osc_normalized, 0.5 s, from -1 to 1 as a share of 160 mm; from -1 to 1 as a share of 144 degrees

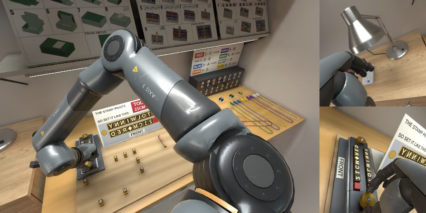R 545 -143 937, 1 0 -100, 57 -82 0, 10, tips 15 27 123, 25 64 124, 6 44 66, -13 41 58. L 569 209 1302, 0 0 -100, -100 0 0, 96, tips 17 13 122, 29 -106 123, 6 -107 125, -18 -107 121. Base. Head -51 38. Camera 105 -67 1493, 50 -62 -61, -78 -63 0

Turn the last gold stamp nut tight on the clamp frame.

[-0.008, 0.027, 0.000, 0.000, -0.002, -0.422, 1.00, 0.000, 0.000, 0.000, 0.000, 0.000, 0.000, 0.000, 0.003, -0.010, -0.001, 0.008, -0.007, 0.000, 0.000, 0.000, 0.000, 0.000, 0.000, -1.00, 0.000, 0.000, 0.000, 0.000, 0.000, 0.000, 0.000, 0.000, 0.000, 0.000, 0.000, 0.000, 0.000, 0.000, 0.000, 0.000, 0.000]
